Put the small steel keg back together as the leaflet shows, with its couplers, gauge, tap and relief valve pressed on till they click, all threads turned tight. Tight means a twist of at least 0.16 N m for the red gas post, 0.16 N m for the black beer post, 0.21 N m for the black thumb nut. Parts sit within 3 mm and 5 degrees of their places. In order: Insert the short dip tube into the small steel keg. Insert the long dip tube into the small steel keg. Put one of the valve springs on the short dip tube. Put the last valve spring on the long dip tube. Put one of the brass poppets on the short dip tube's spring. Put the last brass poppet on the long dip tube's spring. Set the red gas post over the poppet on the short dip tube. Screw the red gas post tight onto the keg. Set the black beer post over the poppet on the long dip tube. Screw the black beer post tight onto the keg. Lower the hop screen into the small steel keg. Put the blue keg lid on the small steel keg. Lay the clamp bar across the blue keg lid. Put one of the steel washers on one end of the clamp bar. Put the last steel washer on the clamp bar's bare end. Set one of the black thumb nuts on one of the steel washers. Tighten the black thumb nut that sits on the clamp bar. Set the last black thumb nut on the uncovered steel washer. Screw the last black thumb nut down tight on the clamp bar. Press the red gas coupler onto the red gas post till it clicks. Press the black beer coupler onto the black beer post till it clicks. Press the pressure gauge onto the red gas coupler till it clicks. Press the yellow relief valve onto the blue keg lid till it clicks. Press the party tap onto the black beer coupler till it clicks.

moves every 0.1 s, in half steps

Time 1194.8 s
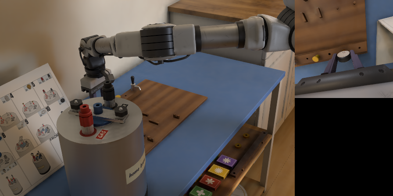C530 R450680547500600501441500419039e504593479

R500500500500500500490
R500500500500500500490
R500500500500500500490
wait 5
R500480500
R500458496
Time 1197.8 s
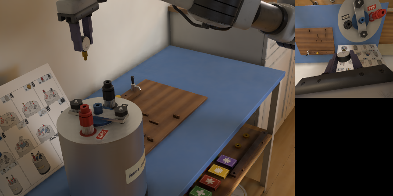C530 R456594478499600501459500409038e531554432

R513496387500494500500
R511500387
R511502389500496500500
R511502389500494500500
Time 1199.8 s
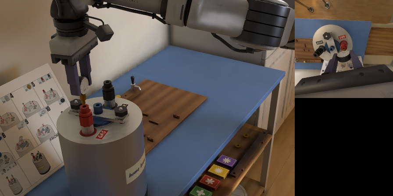C530 R460601436500600500465500406038e547559414

R500512500
R500512500
R500512500
R500512500
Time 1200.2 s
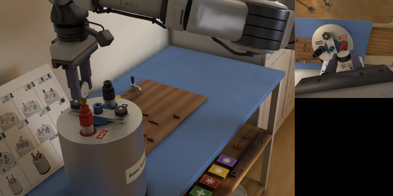C530 R460603436500600501465501406038e547561414

R500512500
R500512500
R500512500
R500514500
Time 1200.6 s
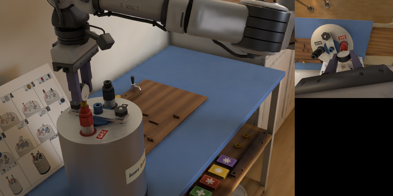C530 R460605436499600501465500406038e547561413

R500518500
R500522500
R500528500
R500530500
R498502500500500500500
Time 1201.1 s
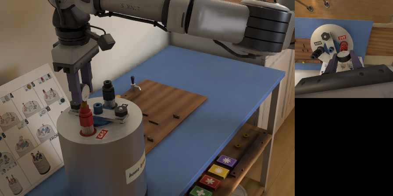C530 R460605436499600500465500406038e547562413

R498502500500500498500
hold
hold
hold
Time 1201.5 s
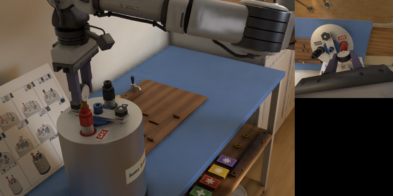C530 R460605436500600500465500406038e547561413

hold
R500500500
R500498500
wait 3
R500498500500500500510
R500498500500500500509
hold
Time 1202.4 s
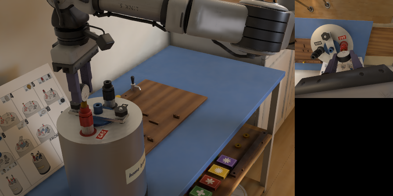C530 R460605436500600500465500406039e547561413

hold
hold
hold
R500488500
R500470502
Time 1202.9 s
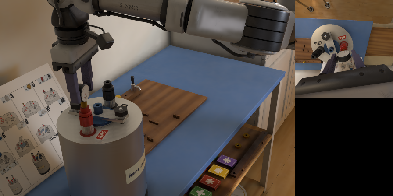C530 R460604436500600500465500406047e547561413

R500452518500504500500
R501444546500508500500
R501452577500512500500
R503476599500514500500
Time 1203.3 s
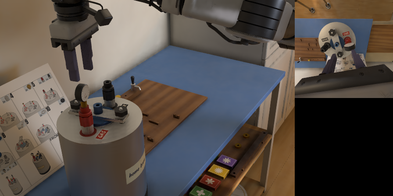C530 R460594444500600500460500408047e545556417

R501494611500516500500
R501500615500518500500
R503500615500518500500
R503502615500516498500
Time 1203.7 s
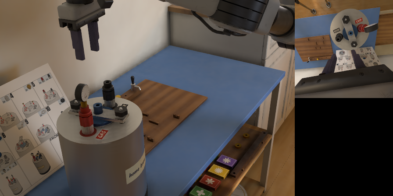C530 R461593468499600500449500414047e538554424

R503504613500516498500
R503510613502518500500
R503520611502520500500
R502530609500522500500
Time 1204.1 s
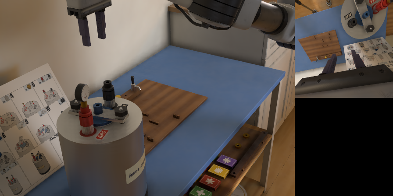C530 R462595491500600501439500421047e530554433

R502544603500524500500
R503558597500526500500
R502570591502526500500
R501578583502526500500
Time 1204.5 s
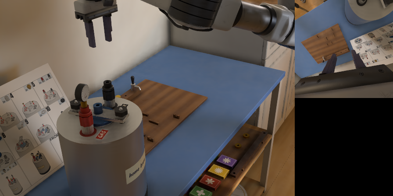C530 R463606512500600500425500433047e521559443

R501582579502526500500
R501584577500526500500
R501586575500526500500
R501586575500526502500
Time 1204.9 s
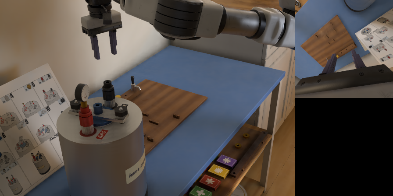C530 R463624528501600500414501448047e513568452

R501586575502526502500
R503584575502526500500
R501586575500526500500
R501586577500526500500
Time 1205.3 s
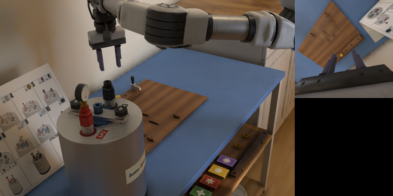C530 R464641543501600500406501465047e507577464

R501586577500526500500
R501584575502526502500
R502584571502526502500
R502582567502524500500
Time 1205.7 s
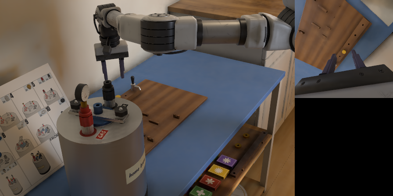C530 R464659559501600500401501484047e504587478

R502576553500518500500
R500566534500510500500
R500552516500506502500
R499534506
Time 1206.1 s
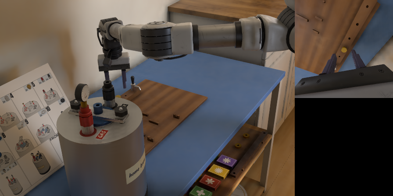C530 R465673567501600499400501493047e504596488

R500518502
hold
hold
hold
hold
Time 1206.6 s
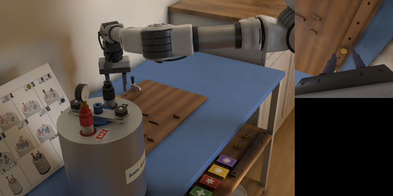C530 R465676567500600500400500493047e504597488

hold
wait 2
R500514500502500500485
R500530498
R500536498
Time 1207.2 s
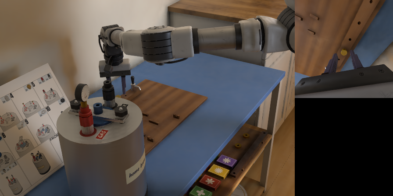C530 R465680567500600500400500493032e504598488

R500530500
R500522502
R500514500
hold
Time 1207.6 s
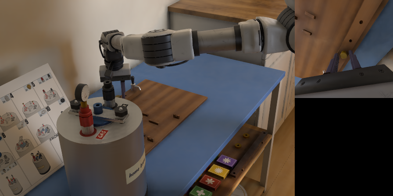C530 R465684567500600500400500493032e505601489

hold
hold
R500500500500500500468
hold
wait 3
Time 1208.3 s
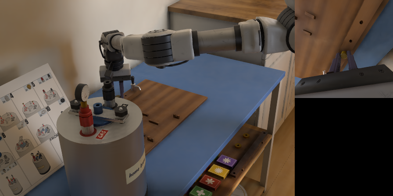C530 R465684567500600501400500493020e505601488

hold
hold
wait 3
R500480500
R500458496
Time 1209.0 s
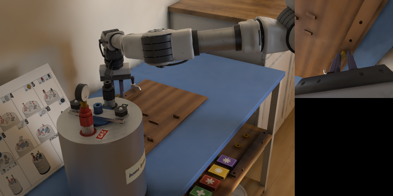C530 R465681567500600501400500493019e504600488

R500430482
R500414464
R500408446
R502412432
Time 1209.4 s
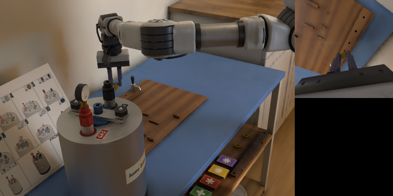C530 R465664558500600501400500493019e504591479

R501418424
R501420420
R501420420
R501418422
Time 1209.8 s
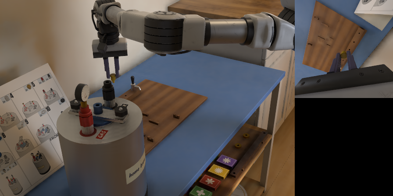C530 R465647542500600501400500493019e507581463

R501420420
R501420420
R501420420500502498500
R501418422
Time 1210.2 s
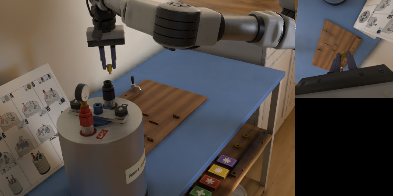C530 R465630525500600501400500494019e513572450

R501420422
R501420422
R501422418
R502426416
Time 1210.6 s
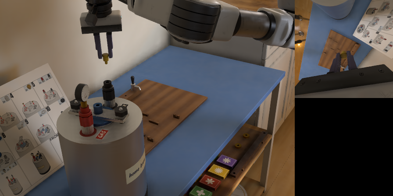C530 R465614509500600501400500494019e521564439

R503436408
R501446401
R502458396
R500468393
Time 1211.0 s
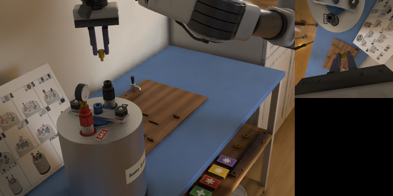C530 R465603488500600501400500494019e530560429

R503482390498502500500
R503490388
R503498388
R501502389
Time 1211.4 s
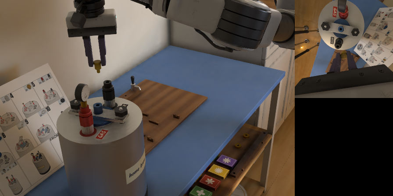C530 R465601465500600501400500495019e540561419

R501512401
R501524418
R500538446
R499546474
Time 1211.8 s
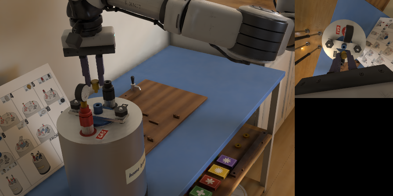C530 R465607450500600500400500495019e546564413

R501538492
R500524498
R500510500
hold
